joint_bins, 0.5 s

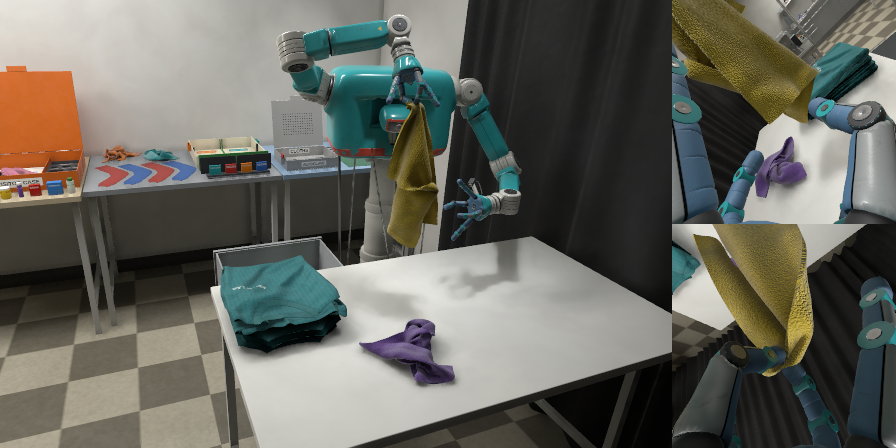R joints 106 44 -64 106 82 -90 63, 469 -52 1407, 56 13 -82, 75 35 57, 1, tips 0 -8 120, 80 0 120, 0 7 120, -83 0 119. L joints 10 33 -26 93 125 -50 -2, 419 121 1071, 24 -97 -3, -97 -24 0, 58, tips 0 35 123, 95 0 110, 0 -36 123, -94 0 110. Torso joints 657. Base. Camera 1773 -472 1615, -91 15 -39, 15 99 3

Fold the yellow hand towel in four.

115 138 139 128 136 148 75 0 128 128 128 128 128 128 128 128 128 128 128 128 126 129 127 131 127 127 128 117 128 128 128 128 128 128 128 128 128 128 128 128 128 128 128 128
